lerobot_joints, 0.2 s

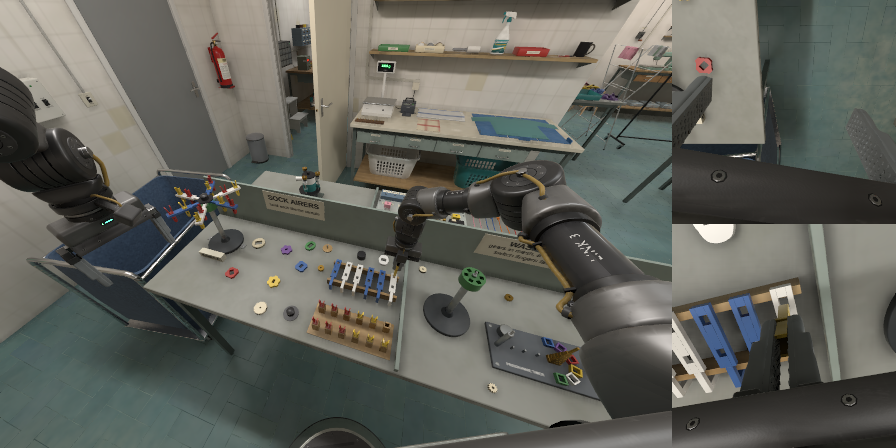R joints 89 24 -126 74 -54 8 -13, 587 -274 964, 0 0 -100, -40 -92 0, 8. L joints 135 47 -126 119 -76 25 -151, 449 353 1270, 0 0 -100, -81 59 0, 110. Torso joints 921. Base. Camera 133 -8 1622, 72 -7 -69, -10 -99 0
{"right_j1.pos": 88.7, "right_j2.pos": 23.7, "right_j3.pos": -126.4, "right_j4.pos": 74.3, "right_j5.pos": -53.8, "right_j6.pos": 8.2, "right_j7.pos": -12.9, "right_grip.pos": 7, "left_j1.pos": 134.9, "left_j2.pos": 47.3, "left_j3.pos": -125.9, "left_j4.pos": 118.8, "left_j5.pos": -75.6, "left_j6.pos": 25.0, "left_j7.pos": -151.0, "left_grip.pos": 100, "t1.pos": 921.3, "forward.pos": 0.0, "left.pos": 0.0, "turn_left.pos": 0.0}

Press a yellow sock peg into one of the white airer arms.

{"right_j1.pos": 88.2, "right_j2.pos": 23.5, "right_j3.pos": -126.2, "right_j4.pos": 74.0, "right_j5.pos": -54.0, "right_j6.pos": 7.6, "right_j7.pos": -13.1, "right_grip.pos": 0, "left_j1.pos": 134.8, "left_j2.pos": 47.3, "left_j3.pos": -125.9, "left_j4.pos": 118.7, "left_j5.pos": -75.6, "left_j6.pos": 25.0, "left_j7.pos": -151.0, "left_grip.pos": 100, "t1.pos": 921.5, "forward.pos": 0.0, "left.pos": 0.0, "turn_left.pos": 0.0}
